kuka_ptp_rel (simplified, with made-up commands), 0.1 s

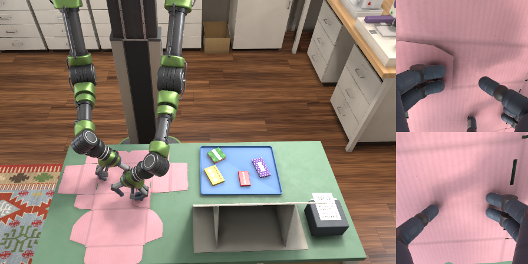R joints -10 13 74 41 -81 95, 538 -40 865, 1 0 -100, 0 -100 0, 66, tips 0 -42 141, 12 41 143, -12 41 142. L joints -9 35 37 57 -70 78, 643 32 869, 5 -26 -96, -1 -97 26, 42, tips 0 30 129, 12 -29 130, -12 -30 131. Torso joints 750. Base. Camera 1308 271 1971, -68 4 -74, 4 100 1

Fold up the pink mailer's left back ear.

R: PTP_REL {A1 0.04, A2 0.06, A3 -0.10, A4 0.03, A5 0.00, A6 -0.05}
R: GRIP(78.9)
R: SET_middle({middle_x 0.0, middle_y 1.2, middle_z 0.7})
L: PTP_REL {A1 -0.05, A2 0.04, A3 -0.05, A4 -0.01, A5 0.04, A6 0.04}
L: GRIP(43.4)
